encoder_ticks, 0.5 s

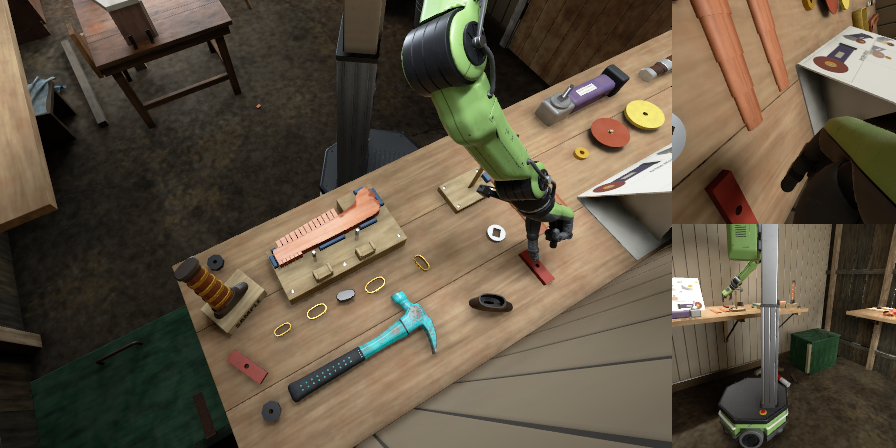R joints -45 74 86 -3 16, 338 -586 893, 27 -59 -76, 77 61 -20, 32, tips 15 14 125, 15 78 126, 6 44 75, -10 40 66. Torso joints 825. Base. Camera -69 -926 1623, -6 43 -90, 99 12 -1
1537,2886,3029,2019,2226,32,15,14,125,15,78,126,6,44,75,-10,40,66,825,0,0,2048

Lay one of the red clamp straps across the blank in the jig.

1610,2793,2962,2083,2133,27,15,18,125,16,76,125,6,44,74,-10,40,67,825,0,0,2048
